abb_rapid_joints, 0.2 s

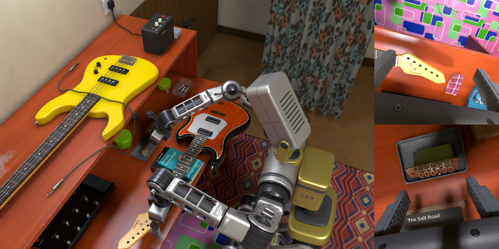R joints 109 1 -123 57 -75 61 -122, 626 -28 88, 39 -3 -92, -7 -100 0, 80. L joints 3 134 10 90 134 -100 7, 340 416 321, 0 0 -100, 0 100 0, 110. Torso joints 225. Base. Camera 28 902 1368, 29 -62 -73, -92 -39 -3
T_ROB_R: MoveAbsJ [108.8,1.2,-123.5,57.3,-75.5,60.9,-122.4], vmax, fine, tool0;
T_ROB_R: g_MoveTo 80.0;
T_ROB_L: MoveAbsJ [2.9,133.5,9.7,90.2,134.3,-99.8,6.9], vmax, fine, tool0;
T_ROB_L: g_MoveTo 110.0;
Set_torso [225.2];
Set_base [0.0,0.0,0.0];

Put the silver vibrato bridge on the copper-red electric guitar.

T_ROB_R: MoveAbsJ [107.1,0.7,-123.8,55.7,-76.2,59.8,-122.9], vmax, fine, tool0;
T_ROB_L: MoveAbsJ [2.8,133.5,9.7,90.1,134.3,-99.8,6.8], vmax, fine, tool0;
